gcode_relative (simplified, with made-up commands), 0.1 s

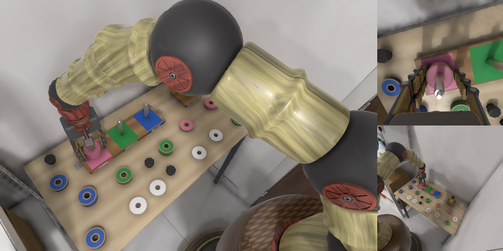R 560 425 46, 0 0 -100, 19 -98 0, 58. Base. Camera 113 351 793, 48 -30 -82, -37 -92 12

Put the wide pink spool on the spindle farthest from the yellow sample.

G91 G1 X0.0 Y0.0 Z0.0 A0.0 B0.0 C0.0 S67.8
